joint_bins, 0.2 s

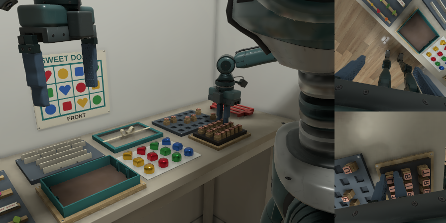R joints -42 53 18 111 53 -75 -54, 231 -464 36, 1 0 -100, -87 49 0, 17. L joints 88 47 -83 120 -89 95 -107, 384 162 295, 0 0 -100, 0 -100 0, 110. Torso joints 507. Base. Camera 91 515 398, 32 -89 -32, -94 -34 -1

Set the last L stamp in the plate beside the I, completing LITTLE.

129 128 126 127 128 129 126 73 128 128 128 128 128 128 128 255 128 128 128 128
